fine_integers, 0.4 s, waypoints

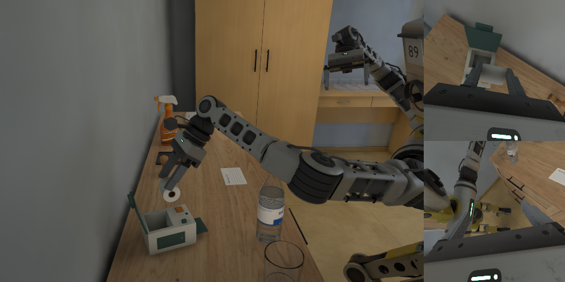R 321 -46 337, -35 65 -67, 94 25 -25, 110. L 513 577 154, 26 51 -82, 89 -45 0, 51. Camera -22 1011 537, 61 -69 -38, -75 -67 1
32070,-4560,33736,-15161,-17762,-3746,11000,51253,57662,15409,-23185,-14361,-7395,5114

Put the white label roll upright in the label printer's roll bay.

32055,-4556,33738,-15163,-17768,-3745,11000,48470,62041,13284,-23050,-14610,-7121,4521
